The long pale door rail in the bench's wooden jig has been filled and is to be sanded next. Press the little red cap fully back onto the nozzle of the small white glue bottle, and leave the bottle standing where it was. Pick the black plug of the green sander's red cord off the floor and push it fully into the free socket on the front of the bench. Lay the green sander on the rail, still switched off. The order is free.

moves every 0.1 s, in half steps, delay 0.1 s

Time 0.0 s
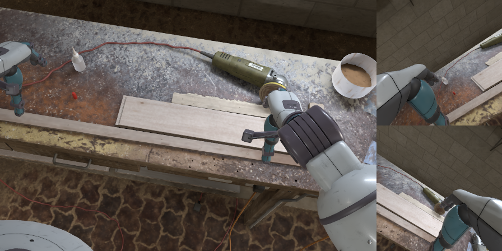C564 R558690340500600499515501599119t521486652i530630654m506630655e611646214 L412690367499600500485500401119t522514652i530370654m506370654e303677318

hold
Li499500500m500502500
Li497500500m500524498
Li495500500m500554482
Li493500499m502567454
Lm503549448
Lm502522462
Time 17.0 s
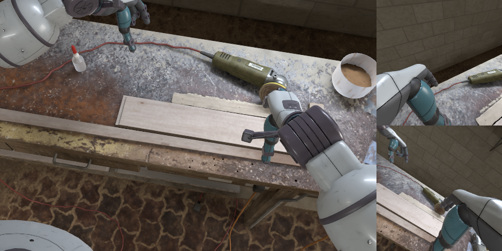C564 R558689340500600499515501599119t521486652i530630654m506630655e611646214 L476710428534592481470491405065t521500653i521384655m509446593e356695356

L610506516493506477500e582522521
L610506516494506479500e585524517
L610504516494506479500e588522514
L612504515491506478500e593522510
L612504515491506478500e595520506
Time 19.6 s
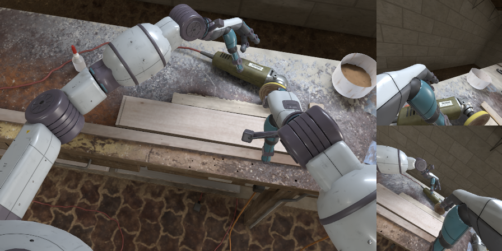C564 R558690340500600499515501599119t521486652i530630654m506630655e611646214 L559734429561569462455491411096t521511653i528373654m506415646e424713357

Lm500469503
Lm500486500
hold
hold
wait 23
L501508497t500492502i500505501m500502500
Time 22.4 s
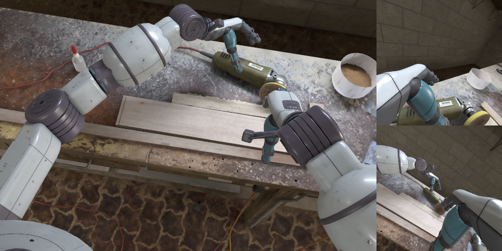C564 R558690340500600499515501599119t521486652i530630654m506630655e611646214 L559734429561569462455491411119t521514651i530370654m505370655e424713357

L501518497t500488502i500508501m500505500
L503532497t500486502i500511501m500509500e495510498
L503540497502498499500t500488500i500510500m500510500e496516500
L505544496t500497500i500504500m500511500
L504546494502498499500t500498500i500504500m500505500
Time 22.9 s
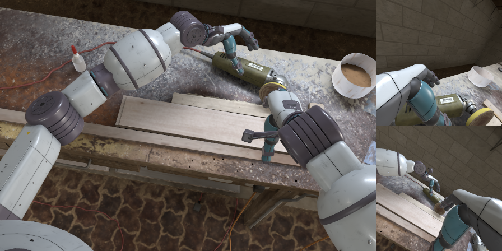C564 R558690340500600499515501599119t521486652i530630654m506630655e611646214 L559740428562570463456492411095t521498654i530384655m506380655e423715356

L505546496502498499500t500499500i500503500m500505500
L503544497t500495500i500502500m500501500
L503534497502498499500t501480500i500511501m500506500
L503524497t500500499i500501500m500502500
Lt500491500i500508500m500505500
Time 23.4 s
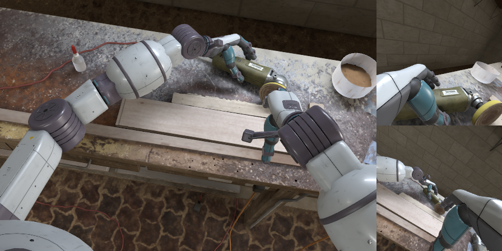C564 R558690340500600499515501599119t521486652i530630654m506630655e611646214 L560751427563570465457493410077t522487654i530391655m506388655e423722355

Lt499510500i500495499m500499500
L500500500
hold
Lt500500499i500502500m500502500
Li500505500m500505500
